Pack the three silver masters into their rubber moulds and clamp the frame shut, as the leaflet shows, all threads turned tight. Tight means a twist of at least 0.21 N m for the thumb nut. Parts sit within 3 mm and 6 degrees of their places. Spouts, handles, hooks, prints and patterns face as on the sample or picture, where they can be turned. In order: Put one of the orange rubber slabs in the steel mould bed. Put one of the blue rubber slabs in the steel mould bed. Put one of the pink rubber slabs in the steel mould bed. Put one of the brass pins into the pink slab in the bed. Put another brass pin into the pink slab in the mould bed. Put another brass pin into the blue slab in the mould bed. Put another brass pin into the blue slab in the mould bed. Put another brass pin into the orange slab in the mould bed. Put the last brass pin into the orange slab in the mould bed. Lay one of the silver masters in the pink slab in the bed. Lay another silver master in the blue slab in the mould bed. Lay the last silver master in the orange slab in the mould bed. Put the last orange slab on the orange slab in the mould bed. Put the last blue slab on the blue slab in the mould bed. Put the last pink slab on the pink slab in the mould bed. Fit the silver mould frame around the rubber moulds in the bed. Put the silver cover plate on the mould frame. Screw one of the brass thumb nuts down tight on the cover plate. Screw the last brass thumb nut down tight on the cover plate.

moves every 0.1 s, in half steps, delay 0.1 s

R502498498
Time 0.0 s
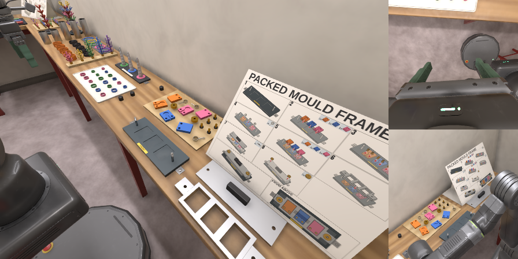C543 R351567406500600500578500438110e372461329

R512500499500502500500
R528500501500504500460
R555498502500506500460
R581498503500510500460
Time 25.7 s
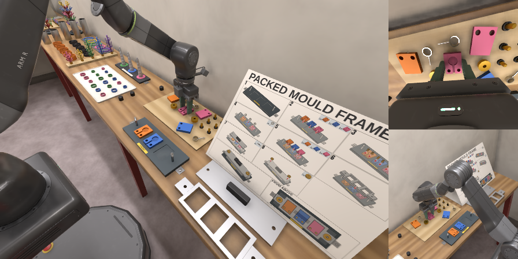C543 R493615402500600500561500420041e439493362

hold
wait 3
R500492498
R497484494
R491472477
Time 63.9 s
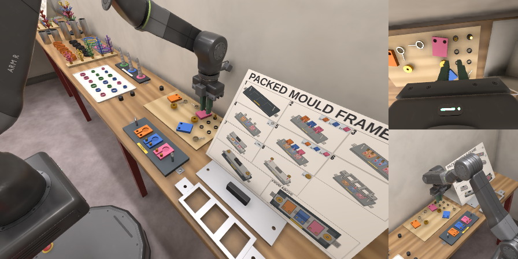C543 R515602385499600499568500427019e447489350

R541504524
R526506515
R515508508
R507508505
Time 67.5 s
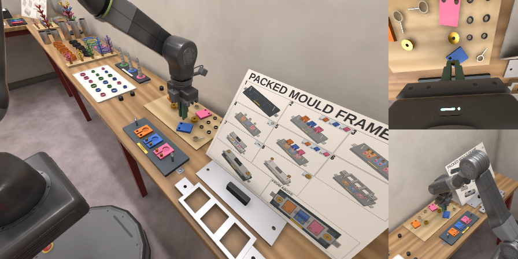C543 R489604376500600500568500427008e435479345

R399498459
R401500461
R407502460
R422504467
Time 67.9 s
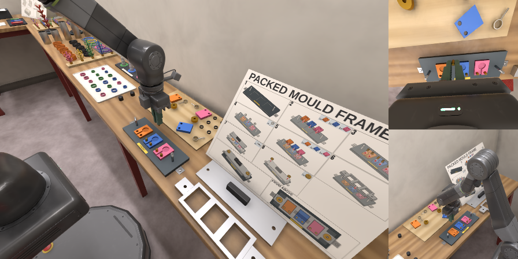C543 R468604367500600500568500427008e423470340

R437506473
R456508481
R473510489
R485512494
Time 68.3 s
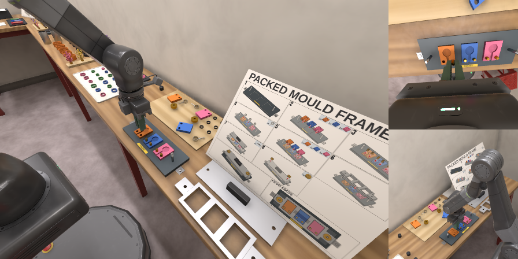C543 R455605362500600500568500427008e416467337

R494514497
R496512498
hold
hold
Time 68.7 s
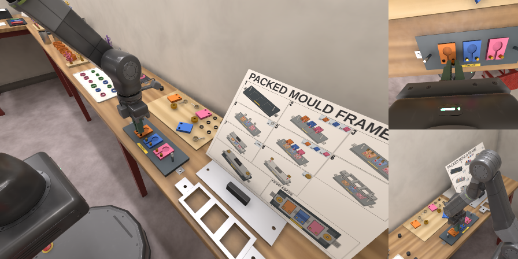C543 R454608362500600500568500427008e417468339

R500500498
hold
hold
R498506498
R498512498
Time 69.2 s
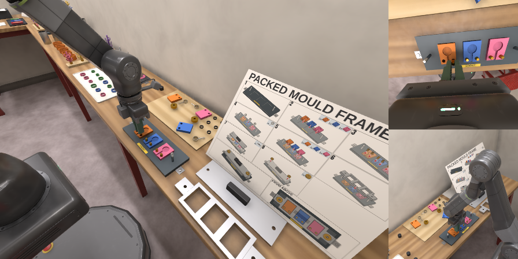C543 R454608362500600500568500427008e417468339

R500514498
R500514498
R498514498
R498514498
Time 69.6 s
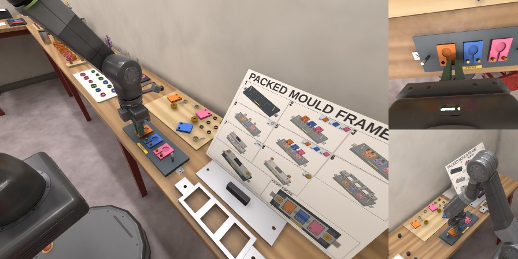C543 R454611361500600500568500427008e418469341

R500512500
hold
R500506500
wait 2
R500502500
R500500500500500500510
R500498500500500500508
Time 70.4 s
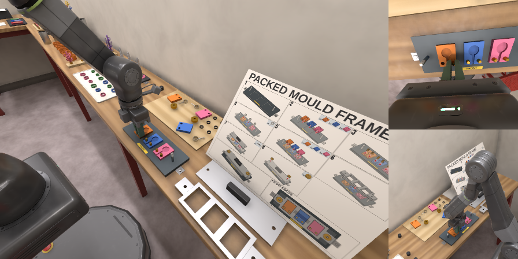C543 R454612361500600500568500427008e419470342

hold
hold
hold
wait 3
R498492498
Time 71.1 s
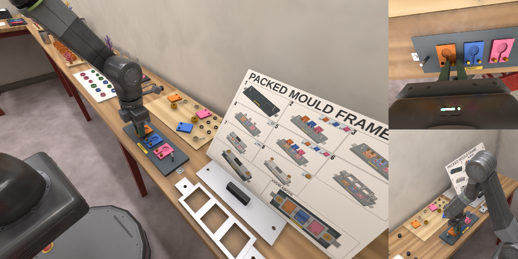C543 R454612361500600500568500427016e419470342

R502480500500500500503
R521464506
R546456513
R575462520
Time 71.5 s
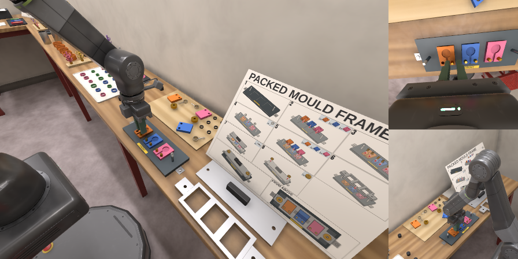C543 R457607363500600500568500427016e418468339

R595476525
R606488528
R606494528
R606498528
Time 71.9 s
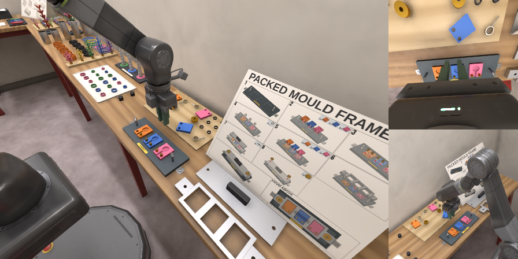C543 R478602368499600500568500427019e425471339

R606498530
R606498530
R604500528
R604500528
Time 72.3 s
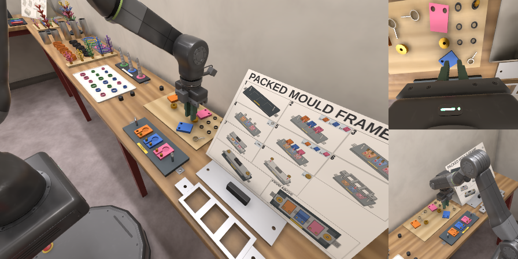C543 R502602375499600499568500427019e439480344

R602500529
R591502526
R577504521
R556504516502500498500
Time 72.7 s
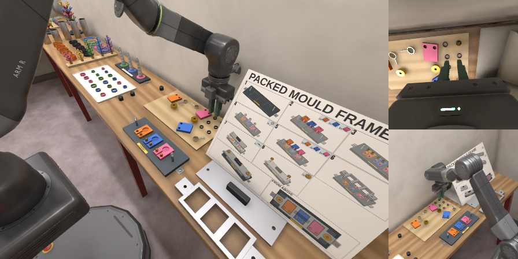C543 R523603381499600499568500427019e451492348

R537506510
R521508506
R510510503
R502506502
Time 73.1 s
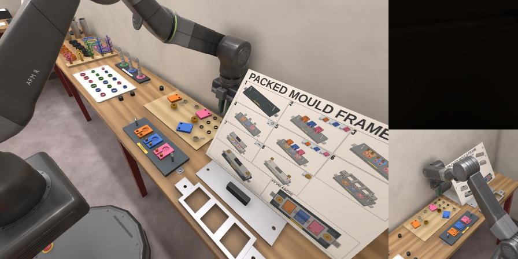C543 R531605383500600500568500427019e457499350

R498504500
hold
hold
hold
R498514498
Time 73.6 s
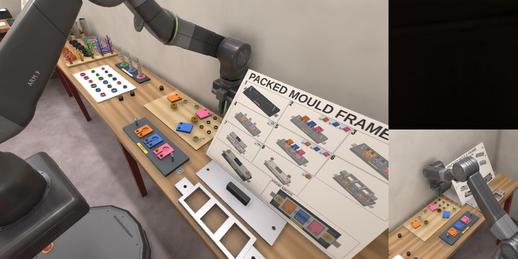C543 R531606383500600500568500427019e458500351

R498530498
R498534498
R498526500
R498514500
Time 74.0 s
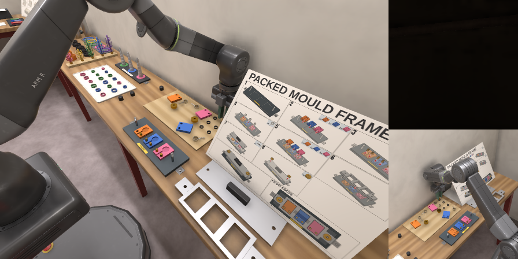C543 R531611383500600500568500427019e459503352

hold
hold
R496498498500500500481
hold
hold
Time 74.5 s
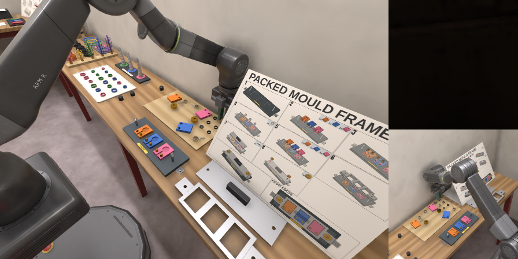C543 R531613383500600500568500427019e460504352

hold
hold
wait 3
R498486500
R494474499
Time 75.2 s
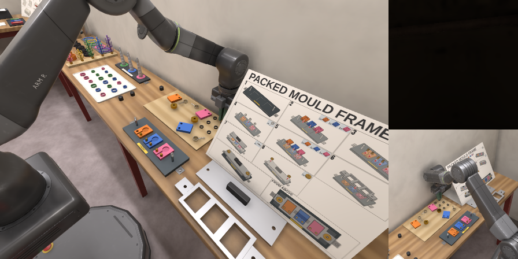C543 R531613383500600500568500427008e460504352

R471462493
R444460488
R420466483
R403482481
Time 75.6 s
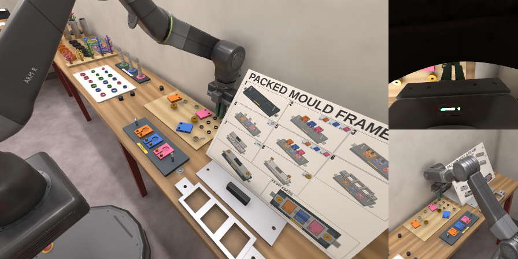C543 R525606382500600500568500427008e455496350

R397492479
R395496480
R395496480
R397498477
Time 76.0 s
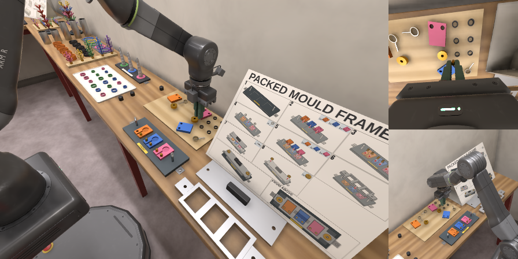C543 R504604378500600500568500427008e442483346

R397498477
R397498479
R397498479
R399500479
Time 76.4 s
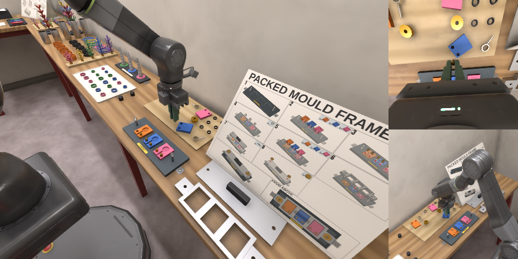C543 R481604373500600500568500427008e429474343

R401500479
R407502480
R424504483
R440506487
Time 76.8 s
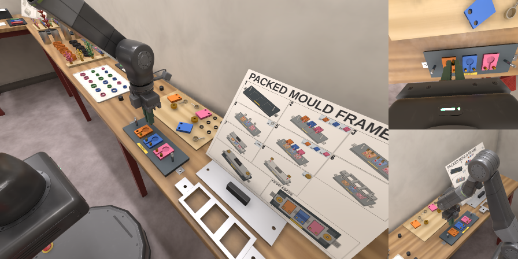C543 R460604369500600500568500427008e417468340

R459508491
R475510493
R485512496
R492514499
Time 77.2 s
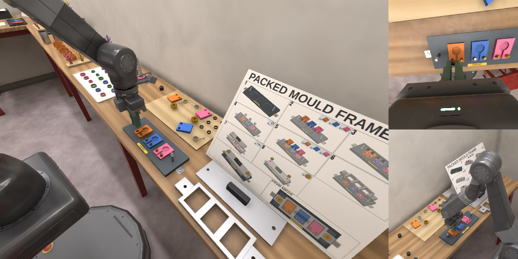C543 R450606366500600500568500427008e413467339

R496510498
R500506498
hold
hold
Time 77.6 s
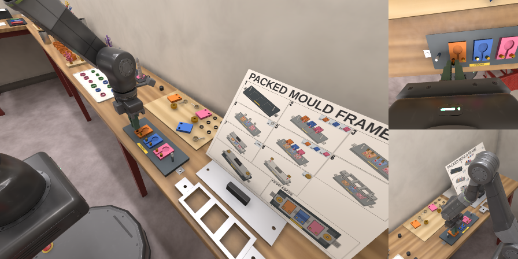C543 R449608366500600500568500427008e414468341

hold
R498506498
R498512498
R498514498
R500514498
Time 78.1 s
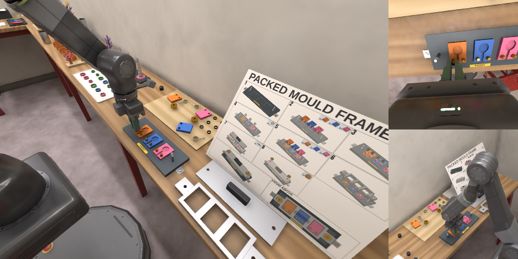C543 R449610366500600500568500427008e415469342

R500516498
R500516498
hold
hold
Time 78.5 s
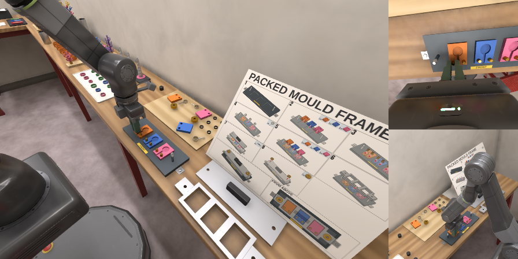C543 R449612366500600500568500427008e416470344

hold
R498502500
R498500500500500500510
R500498500500500500508
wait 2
R498498498
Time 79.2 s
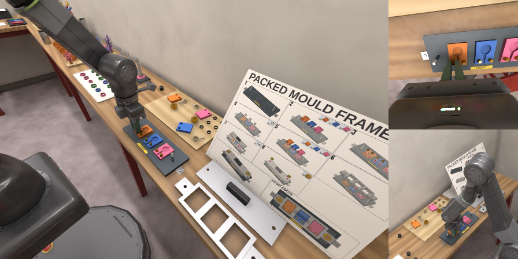C543 R449612366500600500568500427015e416470345

hold
hold
hold
R500474500
R504452504500500500515
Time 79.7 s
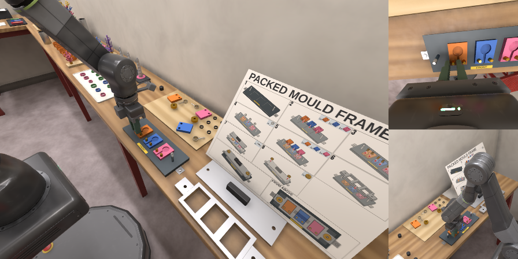C543 R449612366500600500568500427016e416470344

R523452528500508500500
R547468557500518500500
R563486575500524500500
R567496579500524500500
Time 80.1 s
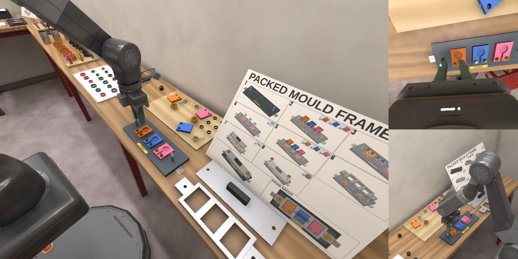C543 R455603373500600500563500423031e414468341

R566498581500524500500
R566498581500524500500
R565500579500524500500
R565500577502524500500
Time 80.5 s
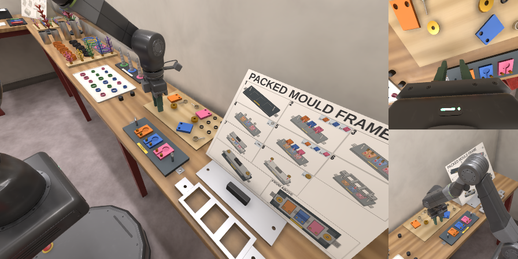C543 R469603391500600499548500412031e422475351

R565500577502524498500
R563502575502524498500
R556506568500520500500
R545508555500516500500
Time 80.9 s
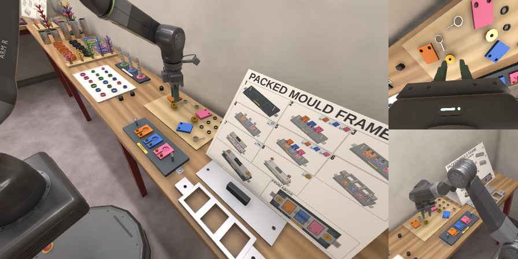C543 R484603408500600500531500405031e430486360

R531510539502512500500
R521512524502508498500
R512514513
R505514507500502500500
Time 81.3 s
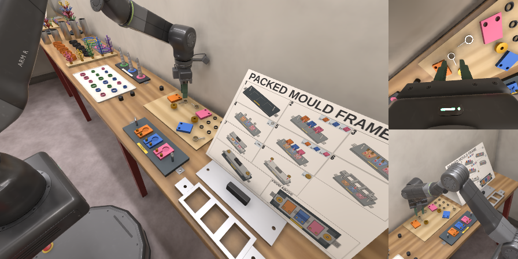C543 R492606417500600500522500402031e435494366

R502510502
hold
R498500498
hold
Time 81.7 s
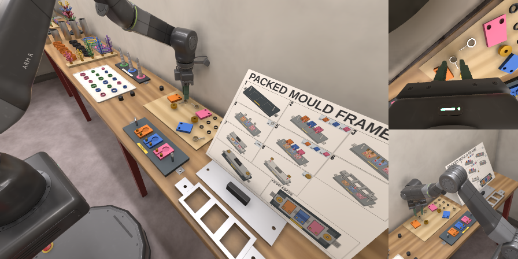C543 R492608419500600500521500402031e436496368

hold
hold
R500498498502504500500
R500498498502508500500
R498498498500508500500
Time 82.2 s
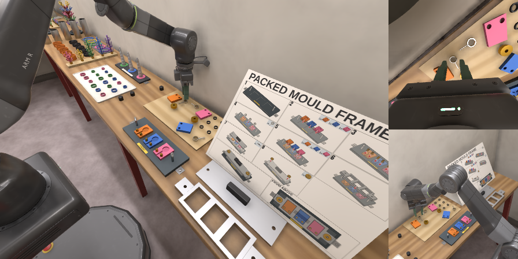C543 R492608419500600500520500402031e436496368

R498498498500508500500
R498498500500508500500
R500498500500508500500
R500498498500508500500
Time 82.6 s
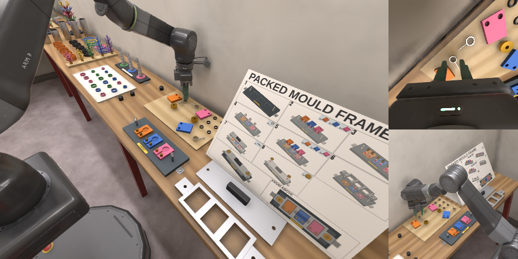C543 R492608419500600500513500401031e436496368

R498498498500508500500
R498498498500508500500
R498498498500506500500
R500500498500506500500
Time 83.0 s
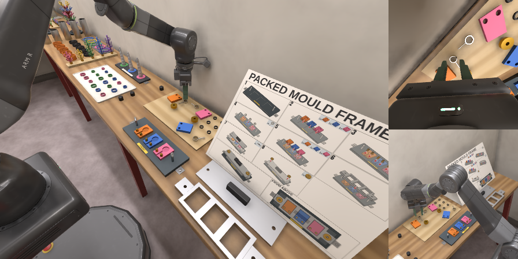C543 R492608419500600500507500400031e436496368

R498500498500506500500
R498498498500506498500
R498498500500506498500
R498498500500506500500
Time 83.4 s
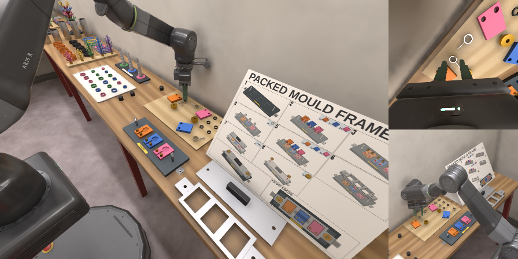C543 R492608418500600500503500400031e436496368

R500498498500506500500
R500498498
R498498498502504500500
hold
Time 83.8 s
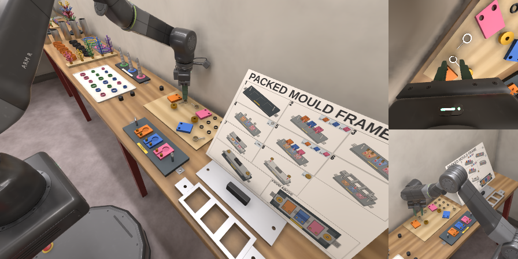C543 R492608418500600500499500400031e436496368

R500498498500500500500
hold
hold
hold
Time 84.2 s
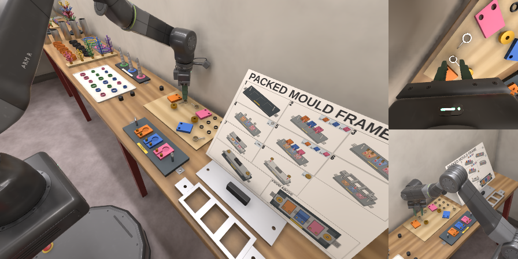C543 R492608418500600500498500400031e436496368

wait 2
R498498498500498500500
R498498498500494500500
R500498500500494500500
R500498500500494500500
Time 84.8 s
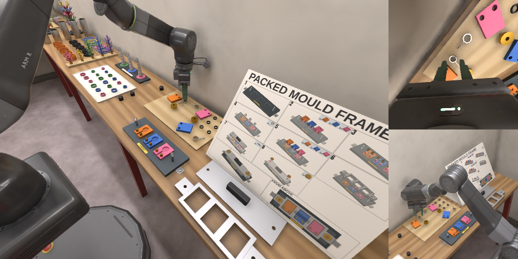C543 R492608418500600500501500400031e436496368

R500500498500494500500
R498500498500494500500
R498498498500494500500
R500498498500494500500
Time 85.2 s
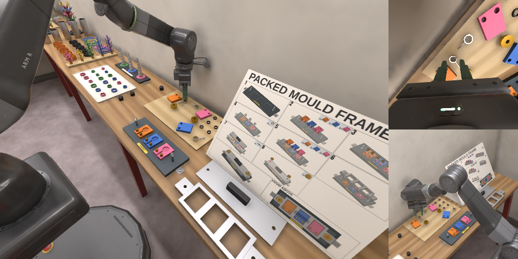C543 R492608418500600500505500400031e436496368

R500498498500494500500
R500498500500494500500
R498498500500494500500
R498498498500494500500
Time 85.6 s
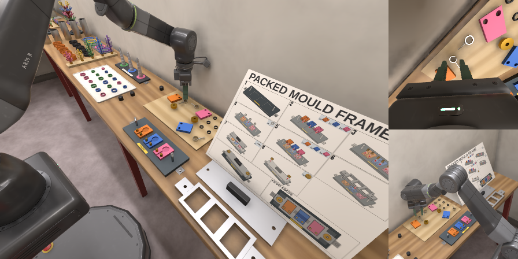C543 R492608419500600500510500400031e436496368

R500498498502494500500
R500498498502494500500
R500498498500494500500
R498498498500494500500
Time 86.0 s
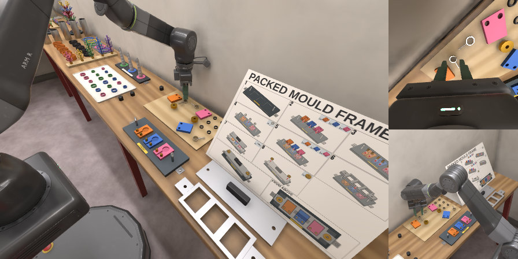C543 R492608418500600500514500401031e436496368

R498500498500494500500
R500498500500494500500
R500498500500496500500
R500498498500496500500
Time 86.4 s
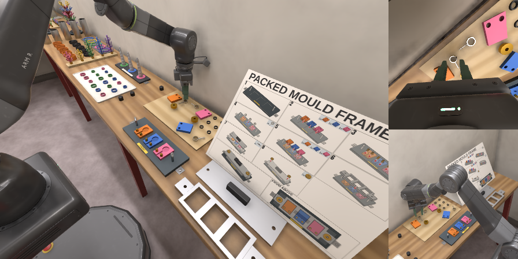C543 R492608419500600500519500402031e436496368

R498500498500496500500
R500498498500496500500
hold
hold
